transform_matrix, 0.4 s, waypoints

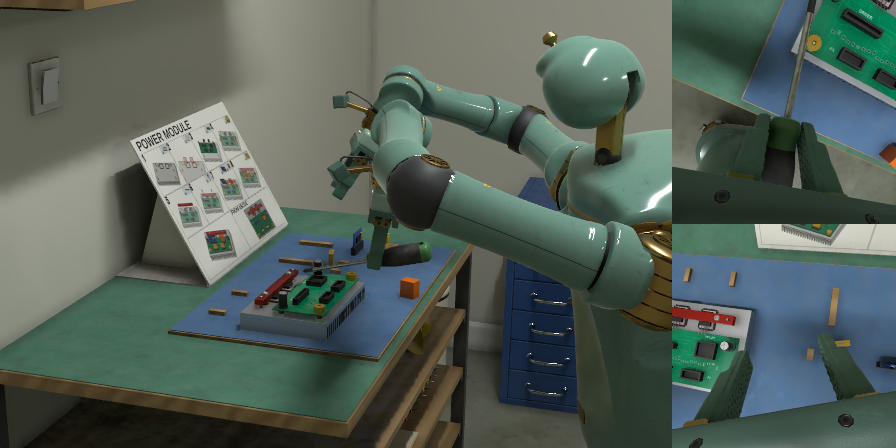R 546 -411 183, 53 4 -84, 7 -100 -1, 60. L 480 -95 153, 17 -6 -98, -6 -100 5, 26. Camera 491 1568 702, 3 -96 -29, -100 -3 1
right matrix: 0.842 0.069 0.535 0.546 0.053 -0.998 0.045 -0.411 0.537 -0.009 -0.844 0.183; gripper: 0.060
left matrix: 0.984 -0.055 0.172 0.480 -0.046 -0.997 -0.055 -0.095 0.174 0.046 -0.984 0.153; gripper: 0.026

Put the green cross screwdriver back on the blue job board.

right matrix: 0.842 0.069 0.536 0.546 0.054 -0.998 0.044 -0.410 0.537 -0.008 -0.843 0.183
left matrix: 0.800 -0.574 0.173 0.480 -0.556 -0.818 -0.147 -0.123 0.226 0.021 -0.974 0.135; gripper: 0.015
